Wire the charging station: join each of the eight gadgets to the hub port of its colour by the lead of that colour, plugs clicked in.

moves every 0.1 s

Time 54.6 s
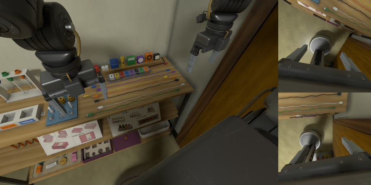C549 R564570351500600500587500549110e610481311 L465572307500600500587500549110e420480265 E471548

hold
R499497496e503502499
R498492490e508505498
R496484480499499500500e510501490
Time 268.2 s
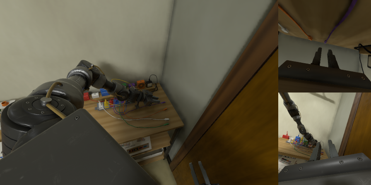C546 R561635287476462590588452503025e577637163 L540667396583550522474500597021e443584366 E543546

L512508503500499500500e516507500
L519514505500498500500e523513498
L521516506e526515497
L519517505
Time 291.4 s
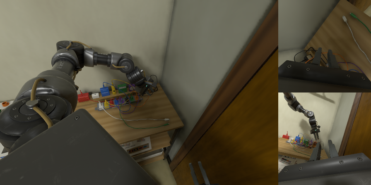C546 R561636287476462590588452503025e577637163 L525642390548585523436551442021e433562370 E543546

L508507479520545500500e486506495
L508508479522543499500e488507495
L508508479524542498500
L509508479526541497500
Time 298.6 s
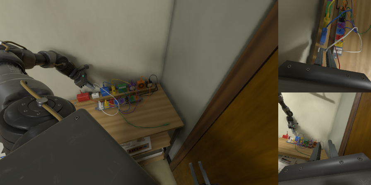C546 R561635287476462590588452503025e577637163 L424648408549586513527500404012e390551344 E543546

L489527504
L497521501
L499515500
L500508499
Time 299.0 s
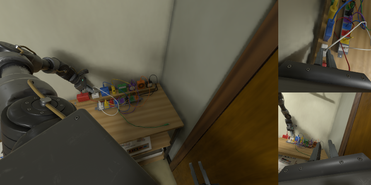C546 R561635287476462590588452503025e577637163 L421657409548586514528500404012e393555347 E543546

hold
hold
hold
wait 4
L500501501
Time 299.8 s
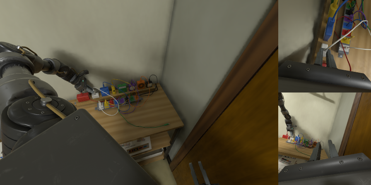C546 R561635287476462590588452503025e577637163 L421658409548586514528500404012e394555347 E543546

L500503501
L500505500
L500506499
L500506499
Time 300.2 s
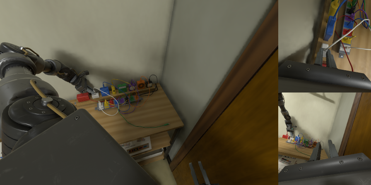C546 R561635287476462590588452503025e577637163 L421660409548586514528500404012e394556348 E543546

L500505500
L500506500
L500507500
L500509500
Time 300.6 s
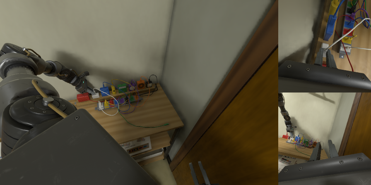C546 R561636288476462589588452503025e577637163 L421661410549586515528501404012e395557349 E543546

L500511500
L499512500
L499512500
L499514500
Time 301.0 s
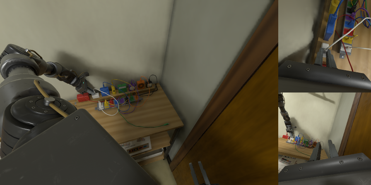C546 R561636288476462589588452503025e577637164 L421662411550585515528501404012e395558350 E543546

L499502502500500500500
L499502501499500501500
hold
hold
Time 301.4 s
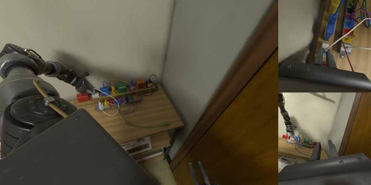C546 R561635288476462590588452503025e577637163 L421662410550586515528500404012e396558349 E543546

L500502500500500501500
hold
hold
L500501499499500501500
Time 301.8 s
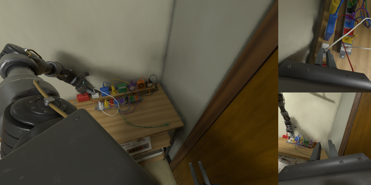C546 R561635288476462590588452503025e577637163 L421662410549586514528500404012e396558349 E543546

L500500499
L500499499
hold
hold
hold
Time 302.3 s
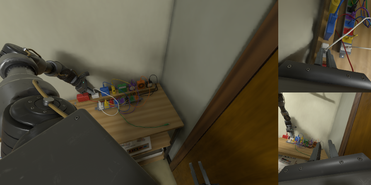C546 R561635287476462590588452503025e577637163 L421662409548586514528500404012e395557349 E543546

hold
hold
L501499500
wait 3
L500499500500500500510
L500499500500500500509
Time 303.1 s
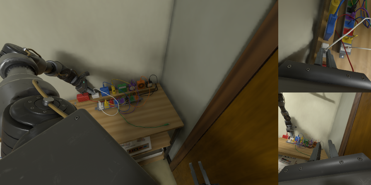C546 R561635287476462590588452503025e577637163 L421662409549586514528500404012e395557349 E543546

hold
hold
L499497499
L497490499
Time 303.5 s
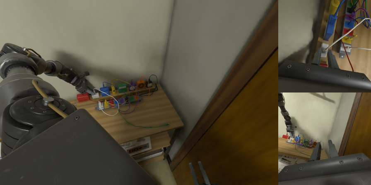C546 R561635287476462590588452503025e577637163 L421661409549586514528500404021e395557349 E543546

L496479498
L497464494
L505456488502503500500
L523457478507510499500
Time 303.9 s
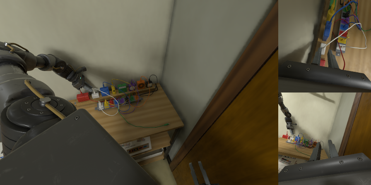C546 R561635287476462590588452503025e577637163 L421649407549586514527501404021e389550342 E543546

L541467471513520499500
L552482469519530500500
L556494470524536500500
L558502471527538500500
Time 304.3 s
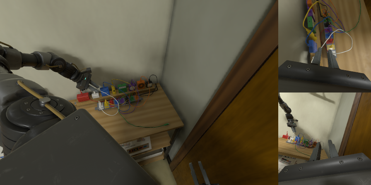C546 R561635288476462589588452503025e577637163 L436640397553583516497520402021e383544336 E543546

L556505472529538500500e500504502
L556505472530537501500e504507506
L556504472531536501500e507509510
L555506471532536502500
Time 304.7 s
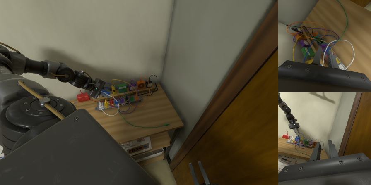C546 R561636288476462590588452503025e577637163 L462642384562576519448558437021e385547338 E543546

L556505472533536502500
L556505472534534502500
L556505472535533502500
L555505472535532502500
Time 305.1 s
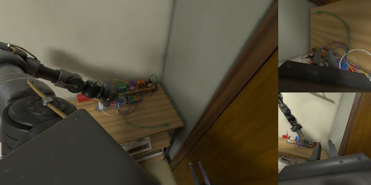C546 R561636287476462590588452503025e577637163 L484644373570569522430571500021e391553345 E543546

L555505472536531503500
L556505472537531504500
L556506472539530504500
L555507473539528504500e540538521
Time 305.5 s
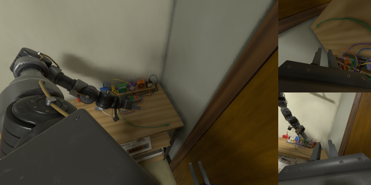C546 R561636287476462590588452503025e577637163 L504646363575562523437556554021e403565354 E543546

L555511473538527504500e546543518
L554516476536524504500e549545514
L550523479531520503500
L542528484522513501500
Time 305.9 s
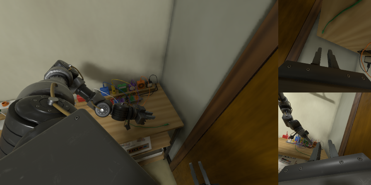C546 R561636287476462590588452503025e577637163 L528653352581553525464511593021e422583360 E543546

L533530491513507500500
L522529497505503500500
L513525500
L507519501
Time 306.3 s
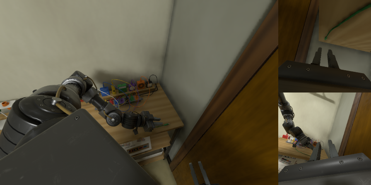C546 R561636287476462590588452503025e577637163 L538664350583550525471500596021e434595359 E543546

L503512501
L501506500
L500502500
hold
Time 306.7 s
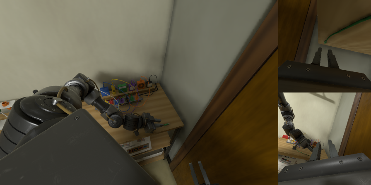C546 R561636287476462590588452503025e577637163 L539667350583550525471500596021e435597358 E543546

hold
hold
L505503502
L512507504
L518513506501500500500
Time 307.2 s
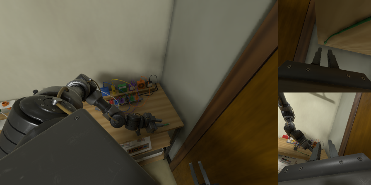C546 R561636287476462590588452503025e577637163 L542669351583550525471500596021e437598358 E543546

L520516506e523510500
L518516505
L514513504
L509510503
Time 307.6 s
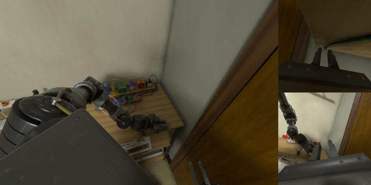C546 R561635287476462590588452503025e577637163 L549675353583550526471499596021e445601358 E543546

L505507501
L502504501
hold
L500501500500500500497
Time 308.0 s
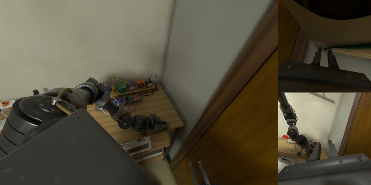C546 R561635288476462590588452503025e577637163 L550676354583550526471499596021e447603357 E543546

L500501500500500500497
hold
hold
hold
L500501501500500501482
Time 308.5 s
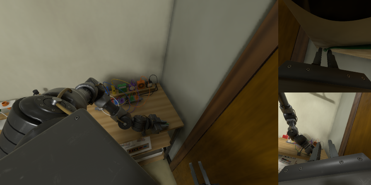C546 R561635288476462590588452503025e577637163 L550676353583550525471500596012e447603357 E543546

hold
hold
hold
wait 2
L499493500
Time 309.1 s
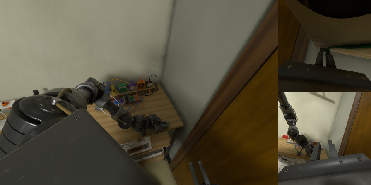C546 R561635288476462590588452503025e577637163 L550676354583550525471500596009e447602357 E543546

L498484500
L497468500499499500500
L495456499497497501500
L493445499488491501500
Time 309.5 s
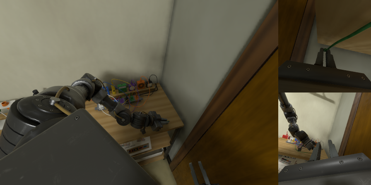C546 R561635287476462590588452503025e577637163 L548666353582551526469501595009e442596360 E543546

L492442501478483500500e484461516
L489447504470476497500e486460515
L486454508467472496500
L481462513466470495500
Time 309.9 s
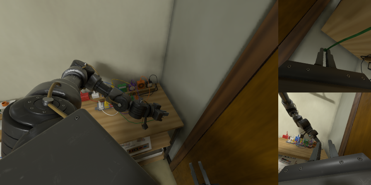C546 R561635287476462589588452503025e577637163 L545647354576558529448529580009e436581366 E543546

L477465518466468494500
L473473522467467494500
L471477526467466493500
L469485529468465493500
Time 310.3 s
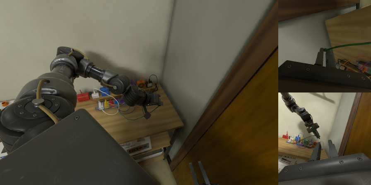C546 R561635287476462589588452503025e577637163 L534632363568566532426563524009e429567367 E543546

L467490532469464493500
L466494533471463493500e480478495
L465497533472463492500
L466499532474462492500
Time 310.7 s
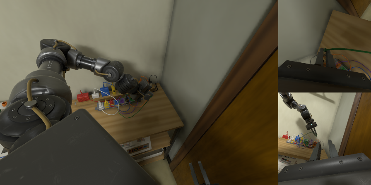C546 R561636287476462590588452503025e577637163 L521630375558573535438568461009e420559365 E543546

L466501533475461491500
L467500533476460491500
L466500533477460490500
L466499533479459490500
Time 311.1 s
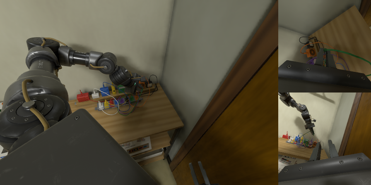C546 R561636287476462590588452503025e577637163 L507630389548579538480552417009e413556362 E543546

L466500533480459490500
L467499532481459489500
L466500533482458489500
L465501533484458489500
